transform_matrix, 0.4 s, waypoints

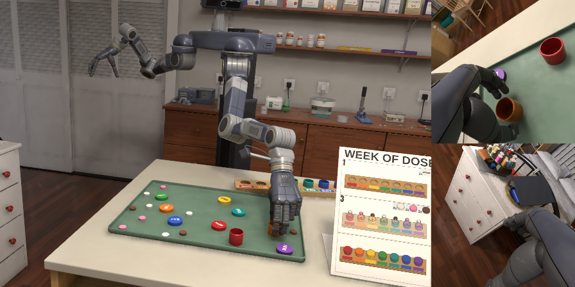R 420 -369 1101, 0 0 -100, 97 -26 0, 96, tips 15 -12 123, 21 106 124, 4 106 125, -13 107 122, -28 104 102. L 353 772 834, 0 0 -100, -52 -86 0, 48, tips 15 -15 124, 24 -79 126, 6 -78 125, -10 -40 66, -21 -39 60. Base. Camera 1013 1368 1290, -57 -77 -27, -81 58 7
right matrix: 0.259 0.966 0.001 0.420 0.966 -0.259 -0.001 -0.369 0.000 0.001 -1.000 1.101; gripper: 0.096; thumb: 0.015 -0.012 0.123; index: 0.021 0.106 0.124; middle: 0.004 0.106 0.125; ring: -0.013 0.107 0.122; little: -0.028 0.104 0.102
left matrix: 0.856 -0.517 -0.001 0.353 -0.517 -0.856 -0.001 0.772 0.000 0.002 -1.000 0.834; gripper: 0.048; thumb: 0.015 -0.015 0.124; index: 0.024 -0.079 0.126; middle: 0.006 -0.078 0.125; ring: -0.010 -0.040 0.066; little: -0.021 -0.039 0.060
base: 0.000 0.000 0.000

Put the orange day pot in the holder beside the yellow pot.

right matrix: 0.259 0.966 0.001 0.420 0.966 -0.259 0.001 -0.370 0.001 0.001 -1.000 1.101
left matrix: 0.859 -0.513 0.001 0.354 -0.513 -0.859 0.001 0.772 0.001 -0.002 -1.000 0.834; gripper: 0.043; thumb: 0.015 -0.019 0.124; index: 0.024 -0.075 0.126; middle: 0.006 -0.074 0.125
